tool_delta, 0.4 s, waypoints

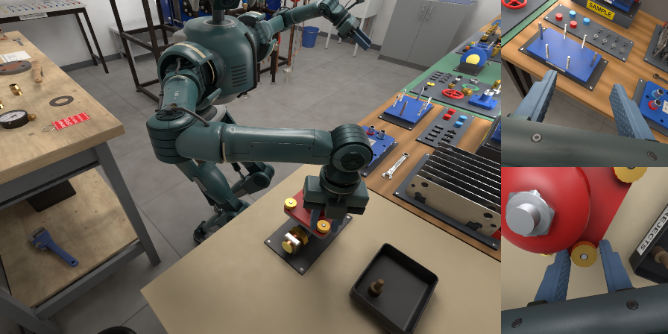R 163 459 326, 1 100 0, 99 -1 -15, 33. L 458 308 1065, 76 55 -35, -42 1 -91, 60. Base. Camera 1354, 1 67 74, 100 -1 0

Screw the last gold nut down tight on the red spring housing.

R500500499500500412467 L500500500 B500500500
